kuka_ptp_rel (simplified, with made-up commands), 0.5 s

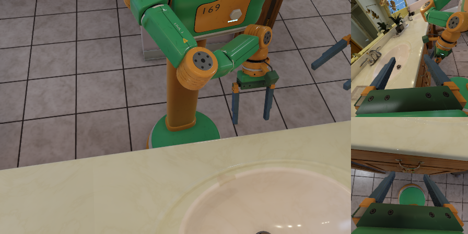R joints 73 -13 -104 103 -132 102 125, 299 61 838, 48 -7 -88, -13 -99 1, 80. L joints -11 69 22 100 -41 77 -88, 339 197 1028, 27 -92 -29, -94 -19 -27, 80. Torso joints 773. Camera 652 -283 1551, -49 17 -85, 29 96 2

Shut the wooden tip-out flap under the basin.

END
